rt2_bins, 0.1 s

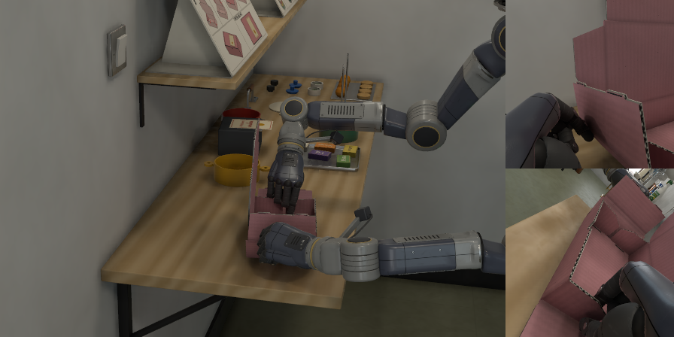R 534 -123 19, 4 15 -99, -11 98 15, 0, tips 14 45 122, 16 56 126, 6 45 63, -9 30 73, -19 33 68. L 520 136 53, 40 -61 -69, -86 2 -51, 20, tips 15 -23 125, 14 -72 126, 6 -43 75, -10 -40 66, -22 -39 60. Base. Camera 268 1590 799, 19 -91 -36, -98 -21 2

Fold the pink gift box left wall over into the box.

0 128 128 128 128 128 128 255 128 128 128 128 128 128 128 128 128 128 128 128 128 128 128 128 122 132 137 117 119 203 128 128 128 128 128 128 128 128 128 128 128 128 128 128 128 128 128 128
